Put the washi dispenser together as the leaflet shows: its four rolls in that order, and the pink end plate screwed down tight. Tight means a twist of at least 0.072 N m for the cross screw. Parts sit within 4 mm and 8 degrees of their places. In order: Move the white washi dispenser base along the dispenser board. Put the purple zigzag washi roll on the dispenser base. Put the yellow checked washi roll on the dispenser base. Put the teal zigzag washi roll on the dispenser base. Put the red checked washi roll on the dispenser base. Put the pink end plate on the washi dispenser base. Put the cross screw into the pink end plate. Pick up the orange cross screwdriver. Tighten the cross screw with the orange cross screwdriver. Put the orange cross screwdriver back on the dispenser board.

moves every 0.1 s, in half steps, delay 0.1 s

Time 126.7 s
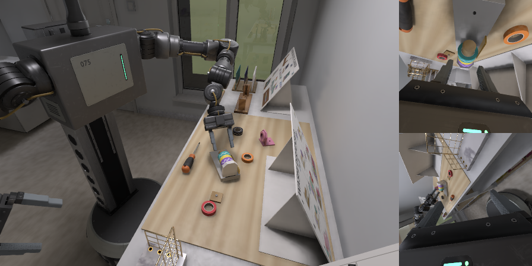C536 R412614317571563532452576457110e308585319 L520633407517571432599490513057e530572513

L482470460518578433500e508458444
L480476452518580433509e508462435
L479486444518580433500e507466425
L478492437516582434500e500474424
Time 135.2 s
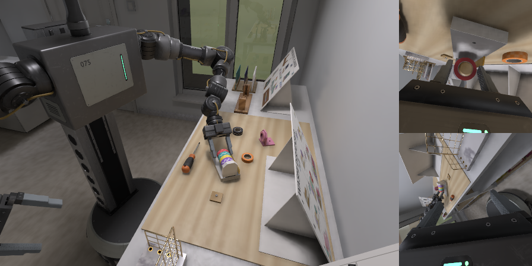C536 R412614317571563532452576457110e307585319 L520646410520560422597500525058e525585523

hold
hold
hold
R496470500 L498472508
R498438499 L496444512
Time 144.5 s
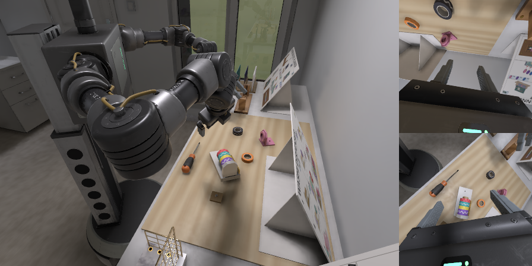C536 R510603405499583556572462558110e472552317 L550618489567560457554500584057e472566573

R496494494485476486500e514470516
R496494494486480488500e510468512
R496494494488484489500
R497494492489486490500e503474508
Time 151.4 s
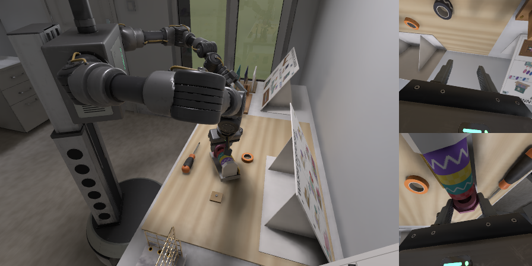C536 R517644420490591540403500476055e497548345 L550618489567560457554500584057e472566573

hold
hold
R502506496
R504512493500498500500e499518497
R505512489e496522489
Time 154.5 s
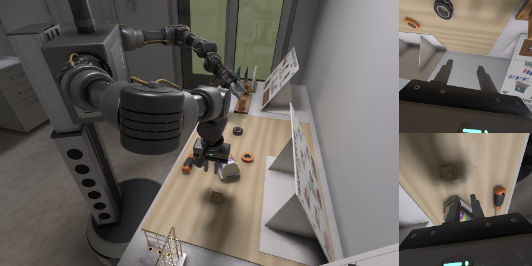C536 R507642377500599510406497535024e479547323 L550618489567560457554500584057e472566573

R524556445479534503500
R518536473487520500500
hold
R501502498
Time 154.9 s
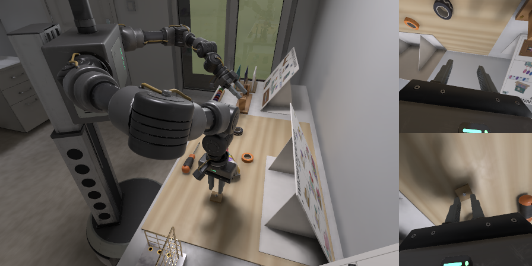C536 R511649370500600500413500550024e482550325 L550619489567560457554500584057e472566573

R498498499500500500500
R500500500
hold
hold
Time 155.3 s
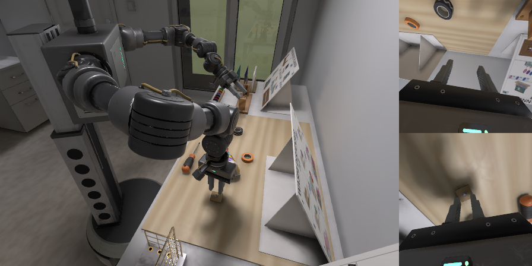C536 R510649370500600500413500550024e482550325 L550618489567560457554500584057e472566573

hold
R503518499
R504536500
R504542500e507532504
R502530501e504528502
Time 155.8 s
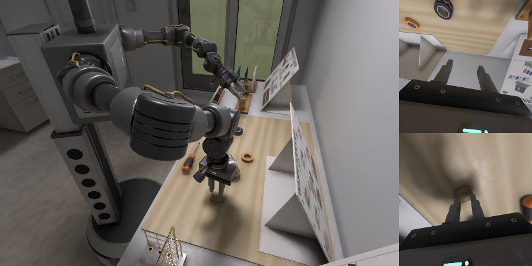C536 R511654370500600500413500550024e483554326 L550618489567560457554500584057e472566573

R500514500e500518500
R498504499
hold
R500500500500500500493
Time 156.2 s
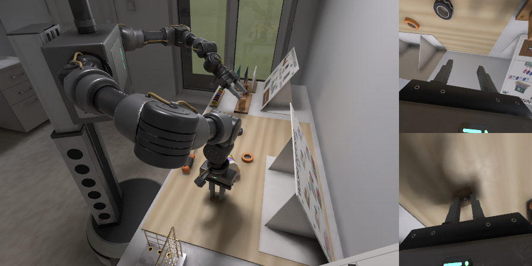C536 R511657370500600500413500550024e483556326 L550618489567560457554500584057e472566573

hold
hold
R498500499500500500493
R498500499500500500493
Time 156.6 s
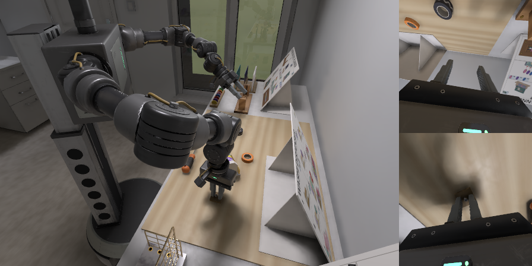C536 R511657370500600500413500550013e483556326 L550618489567560457554500584057e472566573

R500500500500500500495
R500500500500500500497
hold
hold
R500500500500500500497
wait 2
R500486500
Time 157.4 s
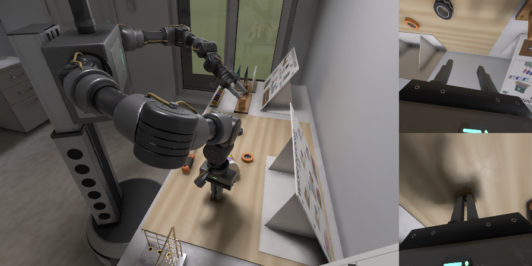C536 R511657370500600500413500550008e483556326 L550618489567560457554500584057e472566573

R501472503
R502448505500496500500
R501430512500488500500
R502408528500466500500
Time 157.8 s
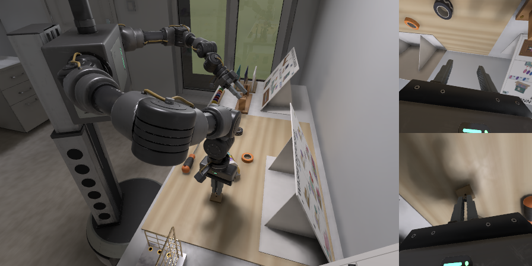C536 R511648371500600500412500547008e482552325 L550618489567560457554500584057e472566573

R503398547500444500500
R506400568500428500500e527434543
R508414587500422500500e539424565
R510432604499418502500e551422586
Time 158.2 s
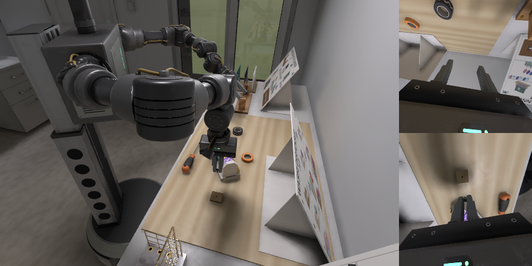C536 R512631380500600500401500512008e484544328 L550618489567560457554500584057e472566573

R510452613499418502500e554438597
R512478618500418500500e557464605
R513500621500416500500
R512530614500412500500
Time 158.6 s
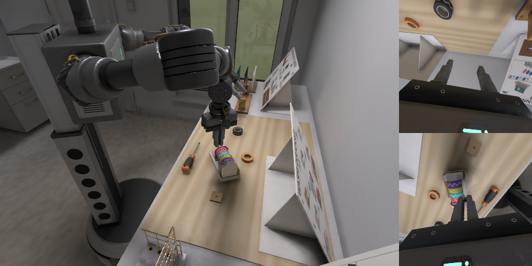C536 R514623405500600500413500450008e497531352 L550618489567560457554500584057e472566573

R513556603500410500500
R509586579502412501500
R510600552502422501500
R506596523503444499500
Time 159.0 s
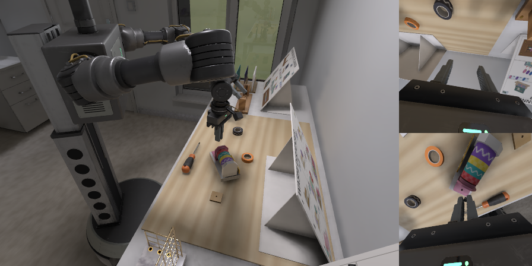C536 R516635421499600500450499413008e504536367 L550618489567560457554500584057e472566573

R505578507501466498500
R501544498501486498500
hold
hold
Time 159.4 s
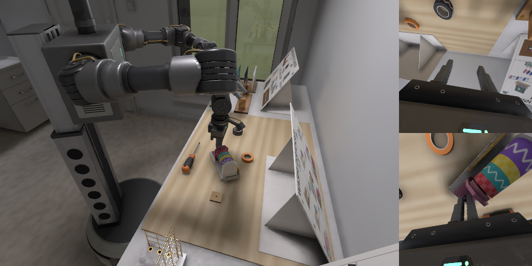C536 R517648423500600500470500405008e508546372 L550618489567560457554500584057e472566573

R500500500500500500500
hold
hold
hold
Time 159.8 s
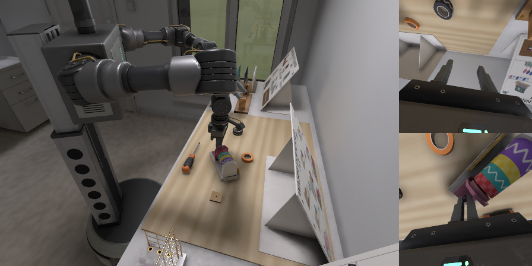C536 R517648423500600500470500405008e508546372 L550618489567560457554500584057e472566573

R500506500
R501514498
R501516498
R502514501
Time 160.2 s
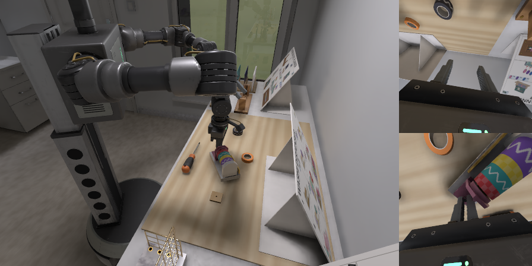C536 R517650423500600500470500405008e508548372 L550618489567560457554500584057e472566573

R502512501
R500512500
R500508500500500500504
hold
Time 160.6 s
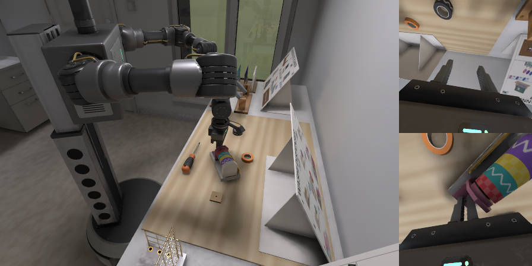C536 R517652423500600500470500405008e508549373 L550618489567560457554500584057e472566573

hold
hold
hold
hold
R498504499500546500500
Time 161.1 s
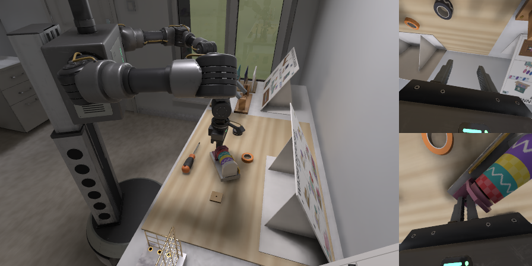C536 R517652423500600500470500405008e508549373 L550618489567560457554500584057e472566573

R498502499500592500500
R498502499500620500500
R498502499500622500500
R498502499500622500500
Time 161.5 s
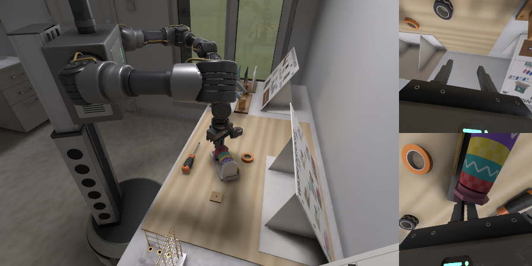C536 R517652423500600500416500445008e508553371 L550618489567560457554500584057e472566573

R500502500500624500500
R500502500500622500500e499518493
R500502500500624500500
R500502500500624500500
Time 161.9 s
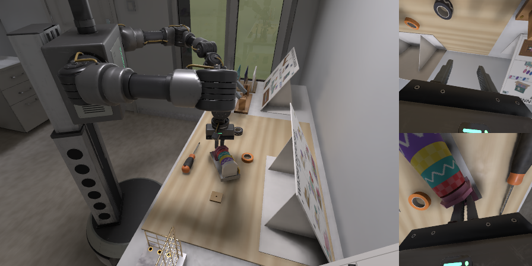C536 R517652423500600500403500525008e508557369 L550618489567560457554500584057e472566573

R500502500500624500500e500514496 Le500500500
R500502500500624500500
R502502501500624500500e500498500
R502502501500622500500e501496503 Le500502500
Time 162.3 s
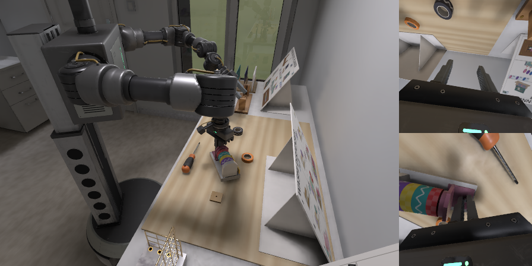C536 R517652423499600500454499589008e508559369 L550618489567560457554500584057e472566573

R502502501498622499500
R502502501498622499500e502508501
R502502501500620500500e501494503 Le500500500
R502502501501620498500
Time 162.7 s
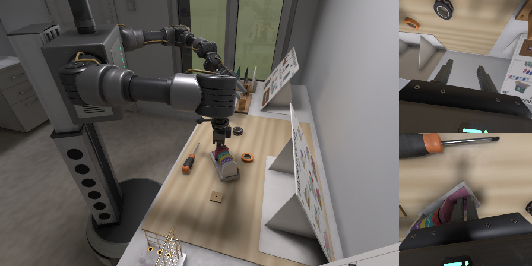C536 R517652423500600500533500594008e508558369 L550618489567560457554500584057e472567573

R503502499500622500500
R503502499500624500500e500502500 Le500502500
R503502499500622500500e501492503
R503502499498622499500
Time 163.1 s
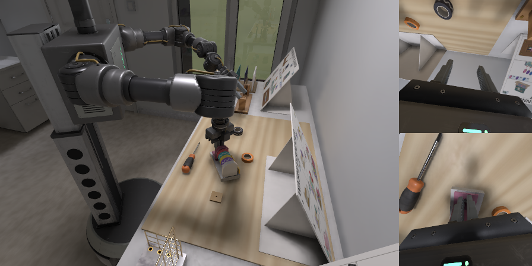C536 R517652423500600500587500549008e508559369 L550618489567560457554500584057e472567573

R501502498498622499500e500508500
R501502498500622500500e501496503 Le501498498
R501502498500622500500
R501502498500622500500e501502498
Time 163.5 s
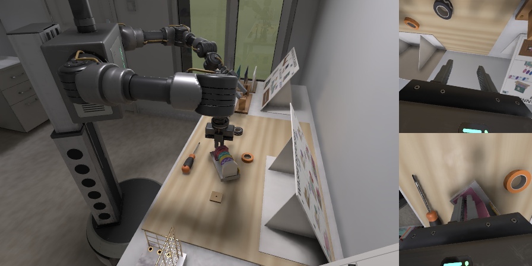C536 R517652423500600500595500469008e508558369 L550618489567560457554500584057e472566573

R501502498500622500500
R501502498500620500500
R501502498500614500500
R501502498500576500500
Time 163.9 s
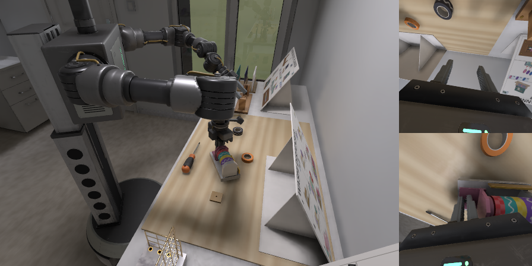C536 R517652423500600500533500406008e508561368 L550618489567560457554500584057e472566573

R501502498500534500500
hold
hold
R501502498500498500510e500494500
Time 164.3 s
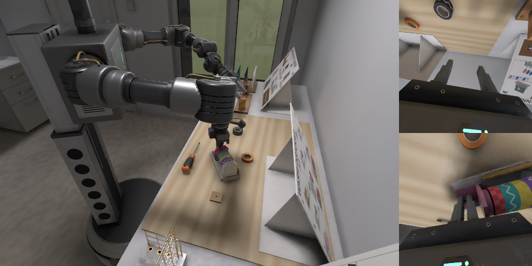C536 R517652423500600500518500402008e508562368 L550618489567560457554500584057e472566573

R501502498500498500509e501488503
R501500498e503486504
R500500500e503490504
hold
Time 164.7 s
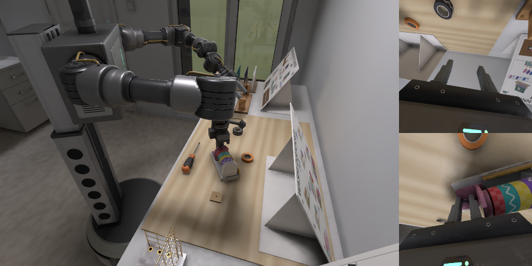C536 R517652423500600500519500402017e508560368 L550618489567560457554500584057e472566573

hold
hold
hold
R498472504e500474500
R497442510500498500500e500440509
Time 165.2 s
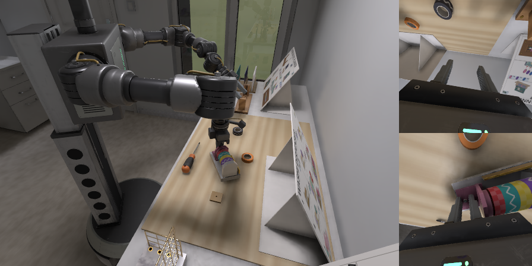C536 R517652423500600500519500402017e508558369 L550618489567560457554500584057e472567573

R496424512503486499500e496428503
R494426508503468499500 L498498499503502499500
R493444501505438498500 L491502491516518495500
R494460495507414499500 L483500480533536488500
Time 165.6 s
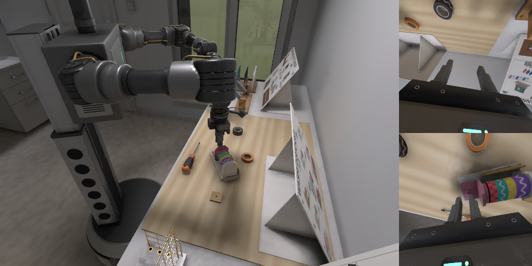C536 R516640425500600501528501404017e507548369 L550618489567560457554500584057e472566573

R494472490508400497500e486474466 L476502472548554480500
R491472487509396496500e483474462 L468506466558568473500
R490470484511396492500e480474461 L460508460562576471500
R488470483510398489500 L454510454560578470469
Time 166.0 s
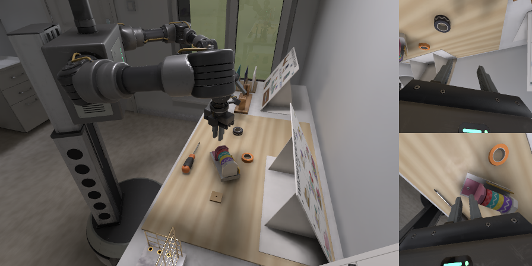C536 R515632423500600508584504447017e504541361 L545619483559566454579466551057e475558568

R488472480510398489500 L448514447557580471500e521450455
R488472476509398487500 L446516443555584472500e522454448
R488472476509398487500 L443516440551586470500e520458447
R486472475508398484500 L440518438547586470500e520460438
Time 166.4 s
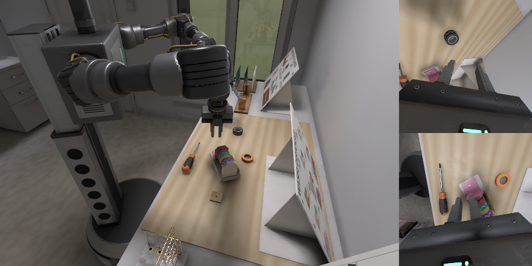C536 R513627419500599514600499505017e500539354 L537621474548573452582443495042e478551561

R486472475509398482500 L435520433545588469500e519464436
R486474475510398480500 L434520431540590469500e518472433
R487474473511400479500 L433522428536592469500e516478432
R485476472509400478500 L434524431534592468500e514476429
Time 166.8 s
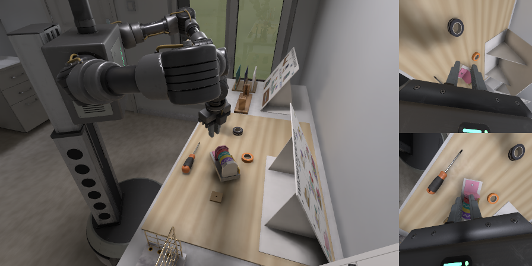C536 R510622415500598520573486567017e494536344 L524625461535580451547440435026e482544549

R487476473508400475500 L433524433530592468500e512478423
R488478476509400473500 L433524433527594469500e509480420
R488480476510402471500 L437526434523596469500e508488423
R488480476511402470500 L440526438518598469500e504490421
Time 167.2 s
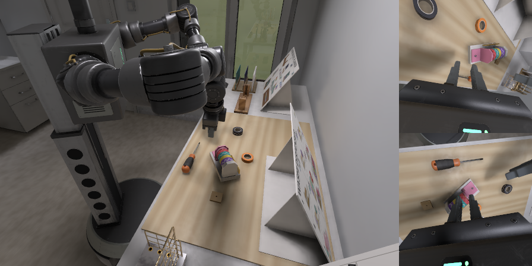C536 R507617409500596528504472596017e485536332 L510631446519585451477456413026e485539530

R489480477509402469500 L442528442515598470500e502496425
R490482479508402466500 L445528445511598470500e499494428
R491486482509402464500 L451526451506598470500e501512440
R491488487509404464500 L458528459505598469500e503526454
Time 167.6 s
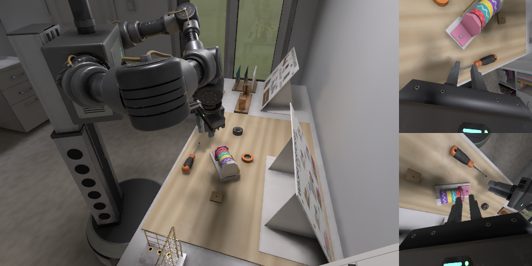C536 R505613404500594534438473574017e478537324 L499636434505587452420474446026e485538516

R492490489508404462500 L462528465502600470500e506540467
R496490491508408462500 L469528473498596472500e505542473
R496492494507422468500 L478528482494582477500e504540479
R497496496506440474500 L484526487494564481500e504538488
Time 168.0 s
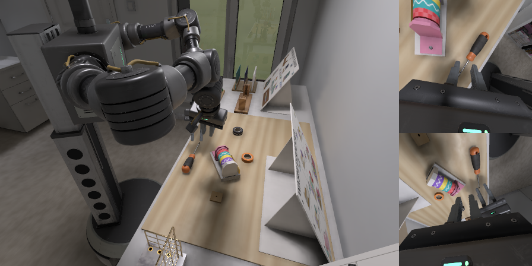C536 R504611402500592540402491520017e474539320 L492642428491588454401493508026e486546510

R498498499503468486500 L492516494496536489500e503526495
R500500500501488494500
L499500502500502500500
R500500500500500500500
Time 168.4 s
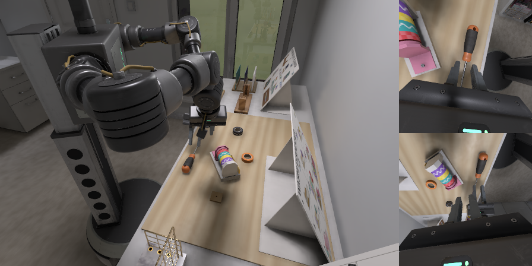C536 R504611401500591542400500500017e473540319 L491645426486588455404500529026e486550510

hold
L500500500
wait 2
L499520506
L500538513500498500500
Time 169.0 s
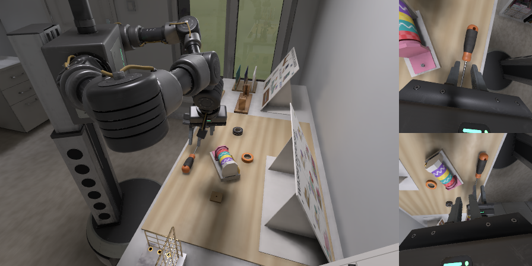C536 R504611401500591542400500500017e473540319 L491645426486588455404500529026e486549510

L498548513e505544512
L498544504e504554509
L496540496
L496534489
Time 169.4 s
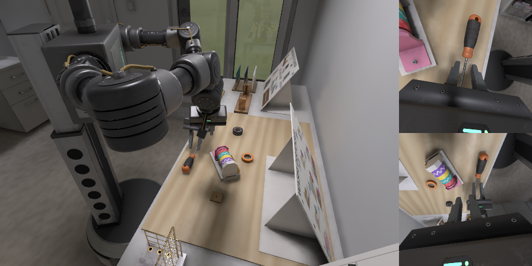C536 R504611401500591542400500500017e473540319 L490654428486588455404500529026e487560511

L497520492
hold
hold
L498498499500500500474
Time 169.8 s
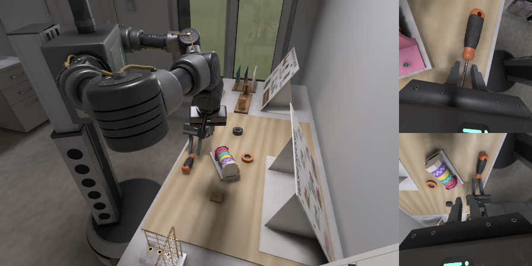C536 R504611401500591542400500500017e473540319 L490657427486588455404500529026e487562510

hold
hold
hold
hold
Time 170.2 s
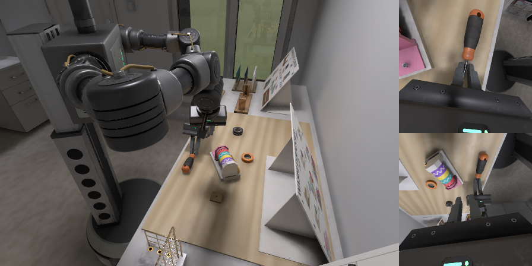C536 R504611401500591542400500500017e473540319 L490657426486588455404500529006e487562510

hold
hold
hold
R498482513502482492500 L502468505
R498464526504462484535 L503434508497500501500
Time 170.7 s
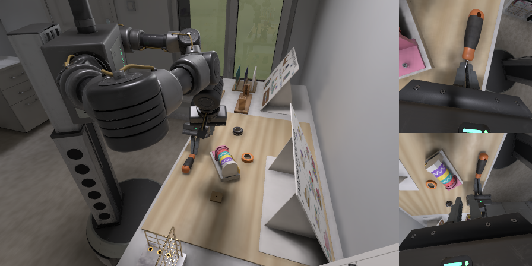C536 R504610402500590543400501496017e473540319 L490656427486588455404500529005e487561510

R495438549506440474500 L506398519482498509500
R492424568508430471500 L506386528466494519500
R491414583507426468500 L511386544452492527500
R492416590507426468500e530440551 L514396552443492534500
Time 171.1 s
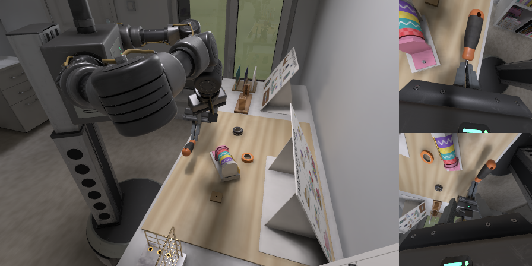C536 R503596413497589546413521455052e477532325 L491635431480577439403496526005e487554529

R491426589507426468500 L516414557437492535500
R490440582509424469500 L518428558437492535500
R490464564508434471500 L519442555437492535500
R493490544507448477500 L518454549437492535500
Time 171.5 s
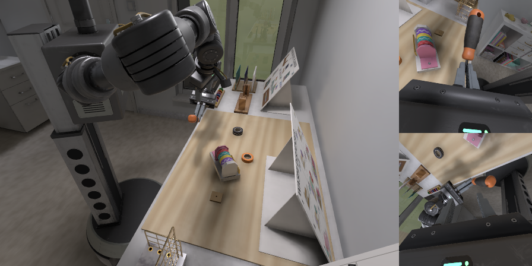C536 R501585428493587548447538424052e482524334 L494621441471545415404485525005e483565550

R496502521505472487500 L514468539441492533500
R499502506502488496500 L510478525450492528500
L505488512469494518500
hold
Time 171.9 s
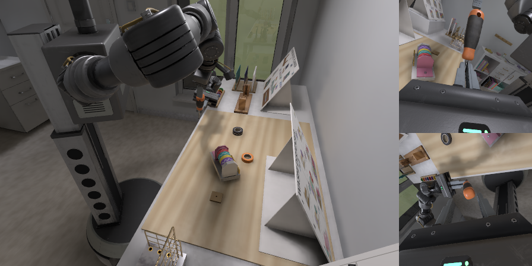C536 R500584432491587549465543417052e485523338 L497615448471504404407475527005e472589563

hold
hold
hold
hold
R495524513503502499500 L499500502
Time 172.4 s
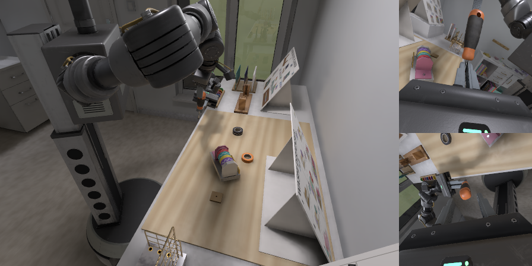C536 R500584432491587549465543417052e485523338 L497615448472503404407475527005e472589563

R492548525504502497500
R491566536
R494566539e534522531
R494562539
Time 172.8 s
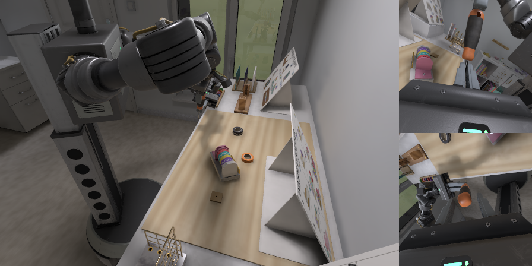C536 R499595438492586550464545418052e490528342 L497615448472503404407475527005e472589563

R494554533
R495532520
R499512506
hold
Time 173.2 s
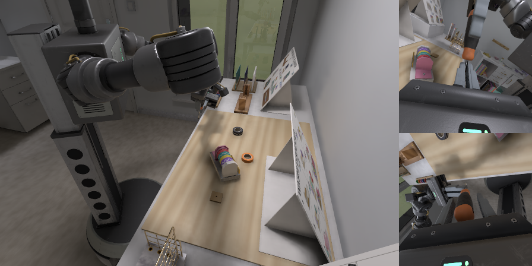C536 R498603443492586550464545418052e494531347 L497615449471503404407475527005e472589563

R498500499502500501463
hold
R500500500500500500500
hold
